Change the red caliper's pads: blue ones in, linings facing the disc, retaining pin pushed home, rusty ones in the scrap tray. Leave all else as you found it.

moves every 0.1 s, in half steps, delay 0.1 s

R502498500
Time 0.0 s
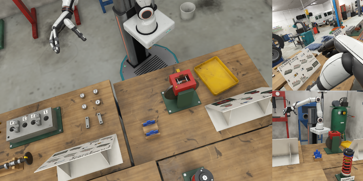C564 R378736444540551424421478443136t521485675i530648677m506649678r482650673l460647646e474686537

Ri499500500m500498500
Ri497500500m500473498r500485502l500497502
Ri494500500m501437479r501441491l502469509
Ri493500499m502423446r502417458l509424494
Rm503446440r503431425l510415454
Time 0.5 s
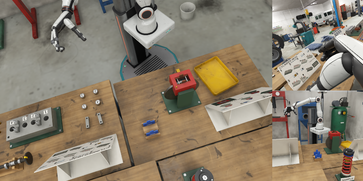C564 R378736444540551424421478443117t521484675i525648677m506599665r483606670l462625654e473686537

Rm502478458r502470435l506447436
Rm501496484r501495467l501487453
Rm500499491r501500492l500501479
Ri500501500m500500493r501500497
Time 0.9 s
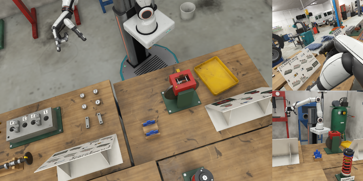C564 R378735444540551424421478443097t521484675i522643678m509562611r485557596l469555591e474686537

R512498495504500502500t500506501i500496500m500500495l501501495
R525498486508502503500t500511501i500490500r500500499
R550496471516504505500t500513501i500488500
R572496455525504506500t500513500i500489500
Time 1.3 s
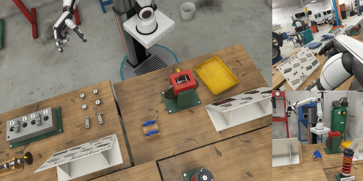C564 R381736442539555426420479443084t522493676i522635678m509562605r486557594l470556585e476686538

R591494443529504507500t500512500i500488500
R599496437531504507500t500512500i500488500
R601498437529504505500t500513500i500489500
R599502439524504502500t500512500i500488494
